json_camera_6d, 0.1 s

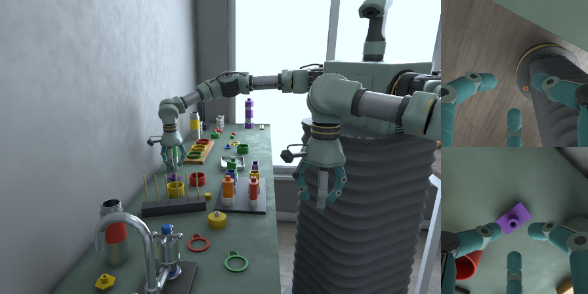R -204 75 1318, 3 95 31, 3 -32 95, 35, tips 0 -25 147, 22 13 146, -22 12 147. L 227 119 705, 2 95 30, -74 -20 65, 46, tips 0 31 146, 27 -16 146, -27 -16 146. Base. Camera 546, -2 -95 -31
{"right": {"position": [-0.204, 0.075, 1.318], "rotation": [-0.999, 0.019, 0.041, 0.033, -0.315, 0.948], "gripper": 0.035, "thumb": [0.000, -0.025, 0.147], "index": [0.022, 0.013, 0.146], "middle": [-0.022, 0.012, 0.147]}, "left": {"position": [0.227, 0.119, 0.705], "rotation": [-0.677, 0.234, -0.697, -0.735, -0.196, 0.649], "gripper": 0.046, "thumb": [0.000, 0.031, 0.146], "index": [0.027, -0.016, 0.146], "middle": [-0.027, -0.016, 0.146]}, "base": [0.000, 0.000, 0.000]}

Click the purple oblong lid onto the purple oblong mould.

{"right": {"position": [-0.203, 0.078, 1.319], "rotation": [-0.999, 0.015, 0.039, 0.032, -0.315, 0.948], "gripper": 0.035, "thumb": [0.000, -0.025, 0.147], "index": [0.022, 0.012, 0.146], "middle": [-0.021, 0.013, 0.146]}, "left": {"position": [0.228, 0.119, 0.705], "rotation": [-0.677, 0.234, -0.698, -0.736, -0.196, 0.648], "gripper": 0.046, "thumb": [0.000, 0.031, 0.146], "index": [0.027, -0.016, 0.146], "middle": [-0.027, -0.016, 0.146]}, "base": [0.000, 0.000, 0.000]}
